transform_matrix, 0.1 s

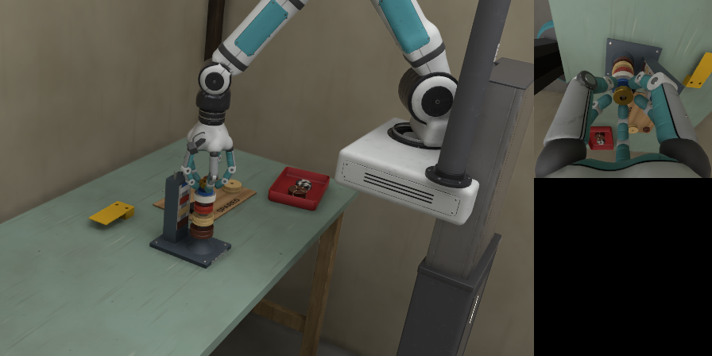R 458 261 190, 0 0 -100, 76 -65 0, 38, tips 0 -27 147, 25 -8 147, 15 22 147, -16 22 147, -25 -9 146. Camera -269 1315 789, 43 -80 -41, -85 -52 12
matrix: 0.646 0.764 0.004 0.458 0.764 -0.646 -0.001 0.261 0.001 0.004 -1.000 0.190; gripper: 0.038; thumb: 0.000 -0.027 0.147; index: 0.025 -0.008 0.147; middle: 0.015 0.022 0.147; ring: -0.016 0.022 0.147; little: -0.025 -0.009 0.146

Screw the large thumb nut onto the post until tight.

matrix: 0.246 0.969 0.003 0.458 0.969 -0.246 -0.001 0.261 0.000 0.003 -1.000 0.190; gripper: 0.037; middle: 0.015 0.021 0.146; little: -0.026 -0.009 0.146
